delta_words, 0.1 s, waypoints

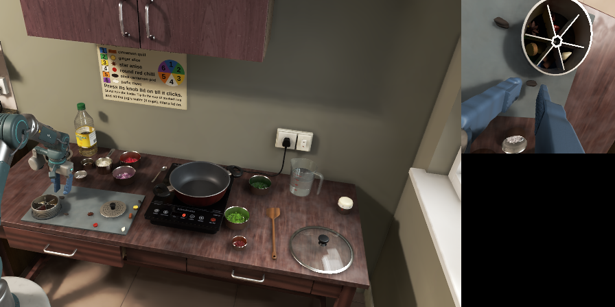R -675 1080 1341, -15 99 2, -96 -15 21, 29. Base. Camera 1142, 3 54 84, 100 -5 0

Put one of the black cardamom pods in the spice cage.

R right 1 down 13 away 14 tipaway 1
